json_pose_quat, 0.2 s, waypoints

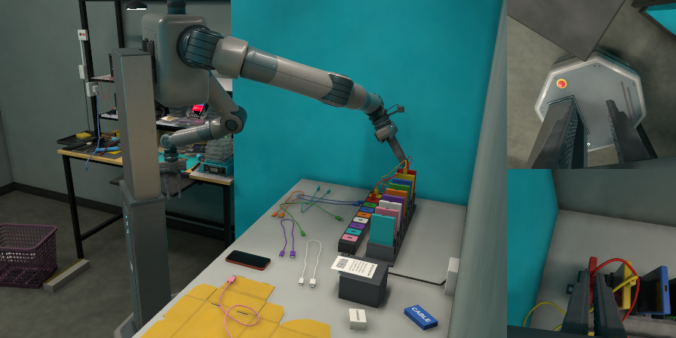R 832 -329 999, 35 -42 -83, -77 -64 0, 7. L 85 328 736, -4 -23 -97, 99 -16 0, 40. Base. Camera -393 -1644 1605, 38 86 -35, 91 -41 0
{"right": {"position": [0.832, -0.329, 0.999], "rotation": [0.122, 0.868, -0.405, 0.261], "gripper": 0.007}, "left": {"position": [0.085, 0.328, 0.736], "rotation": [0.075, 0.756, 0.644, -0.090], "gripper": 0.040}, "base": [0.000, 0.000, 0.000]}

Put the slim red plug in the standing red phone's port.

{"right": {"position": [0.831, -0.329, 1.000], "gripper": 0.025}}
